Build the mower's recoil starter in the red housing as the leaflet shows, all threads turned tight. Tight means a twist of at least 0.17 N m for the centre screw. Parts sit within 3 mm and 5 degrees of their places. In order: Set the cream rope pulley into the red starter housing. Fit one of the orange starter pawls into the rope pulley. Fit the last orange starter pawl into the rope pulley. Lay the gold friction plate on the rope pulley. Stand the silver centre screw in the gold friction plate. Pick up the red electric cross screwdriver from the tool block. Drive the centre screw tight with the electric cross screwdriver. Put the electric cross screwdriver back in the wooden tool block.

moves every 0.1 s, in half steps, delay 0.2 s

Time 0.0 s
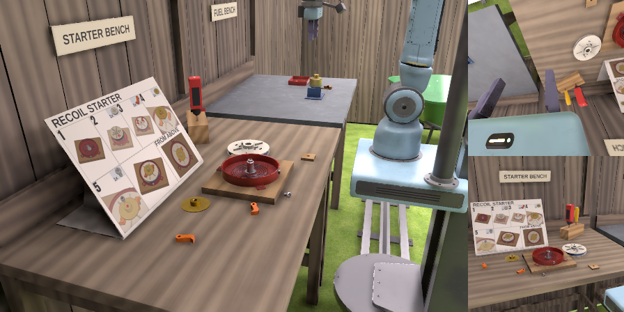C524 R564542572501600500464500407072e640486543

hold
B500504500
B500515500
B500529500
B500542500
B500552500
B499556501
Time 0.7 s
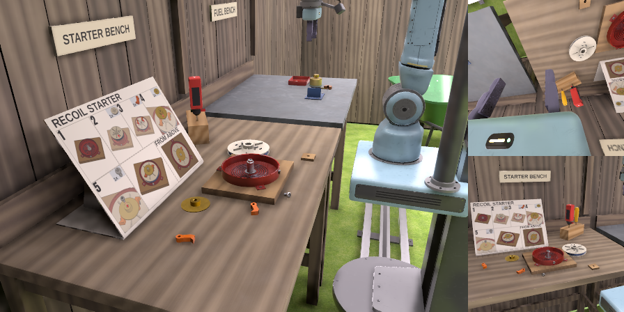C524 R561542564501600500464500407072e637486537

B499557501
B500552500
B500545500
B500534500
B500519500
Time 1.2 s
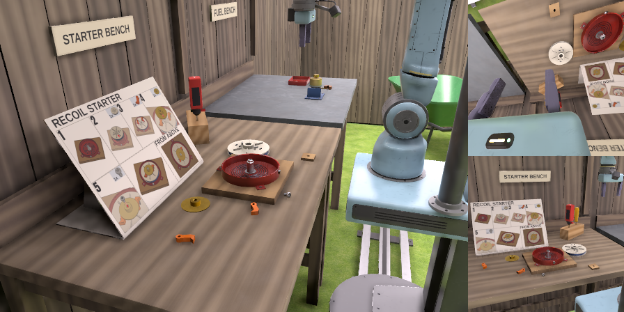C524 R551542539501600500464501407072e627486510

hold
hold
hold
hold
hold
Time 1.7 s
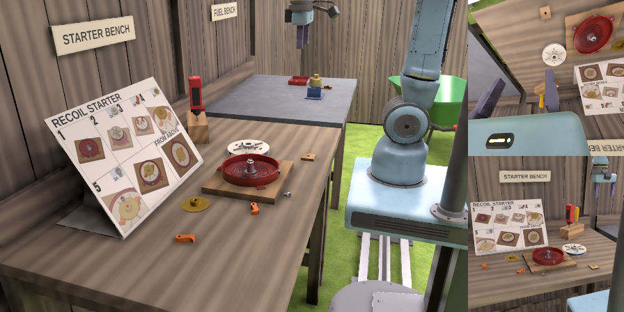C524 R548542530501600500464501407072e624486501

R494512501498500498472
R486528502497502494500
R471554504496502487500
R459574507494502483500
R449592508493504479500
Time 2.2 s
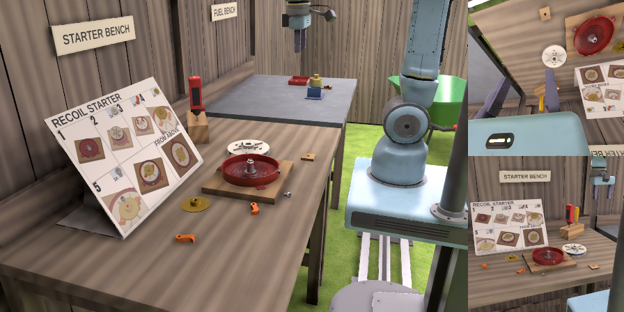C524 R547544530503600499464500407061e621485502

R445600507491506477500
R443604507489506476500
R442606509489504476500
R440608511489504474500
R436612510489504474500
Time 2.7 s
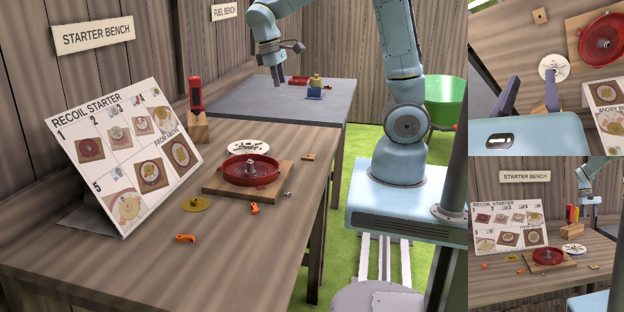C524 R532572533525596489460500408044e593489511

R438612508489504474500
R445604507489506476500
R449594508488506480500
R453582506490504483500
R467558504494502487500
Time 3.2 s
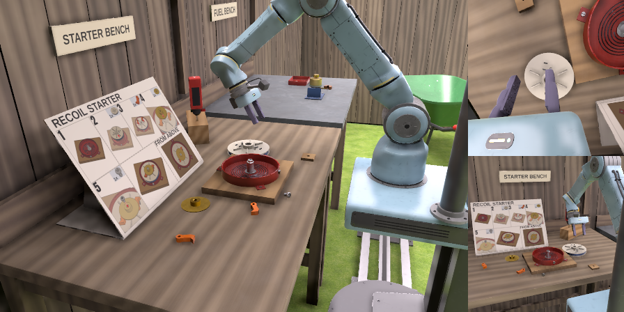C524 R516601535546586478456500410044e558507522

R479538503497502492500
R492514503
hold
R500500500
hold
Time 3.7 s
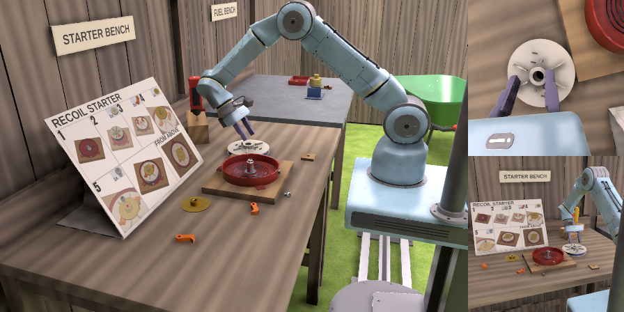C524 R509612536553581473454500411044e544522527

hold
R500506498
R500512498
R500522498500498500500
R500528498
R500526498
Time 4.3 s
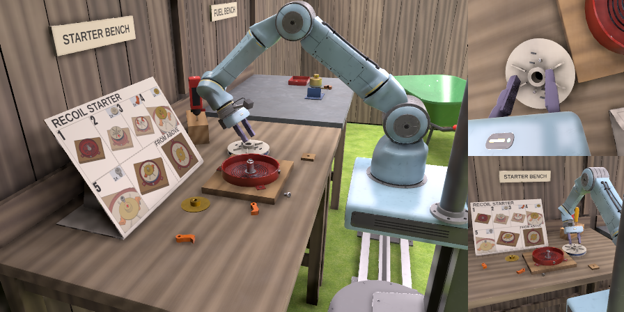C524 R510614536552581473454500411044e544522527

R502520500500500500460
R502510502500500500460
R501504504500500500460
R501500504500500500464
hold
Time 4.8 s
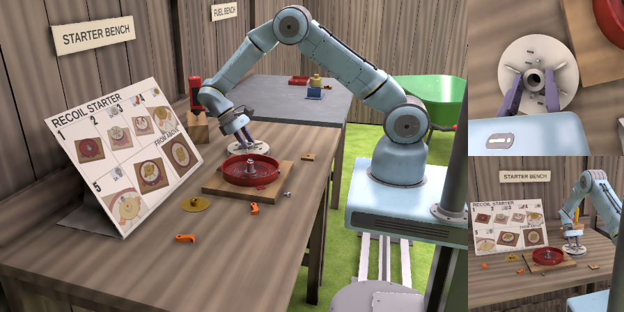C524 R510619536553581474455500411034e541525528

hold
R498492498
R498482498500502500500
R501462496500504500500
R507448493498506500500
